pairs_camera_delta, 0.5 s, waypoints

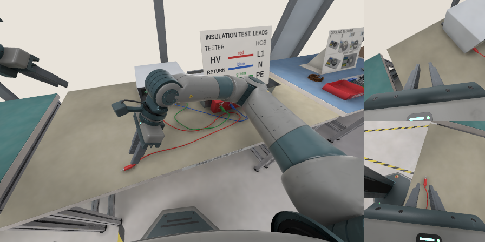R -161 117 410, -46 75 48, -43 -66 62, 30. L -490 -151 484, 5 16 99, 100 7 -6, 30. Base. Camera 453, 0 -68 -73

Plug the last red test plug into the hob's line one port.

R: position x=-30 y=+49 z=+31 rotation rx=+0.4 ry=-1.3 rz=-1.6 | L: position x=+0 y=+0 z=+0 | base forward=+0 left=+0 turn_left=+0.0
